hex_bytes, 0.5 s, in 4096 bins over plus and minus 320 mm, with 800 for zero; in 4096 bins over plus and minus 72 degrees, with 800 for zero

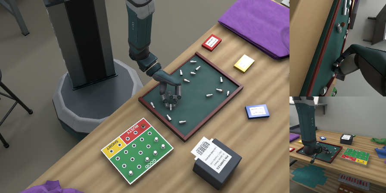R 86 1113 669, 3 58 -81, 100 -4 2, 1, tips 15 34 125, 16 56 126, 7 43 73. Camera 1133, -1 84 54, 100 1 0

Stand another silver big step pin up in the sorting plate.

756817794834917947FFF7FE7E780E7FC8218128008017E4
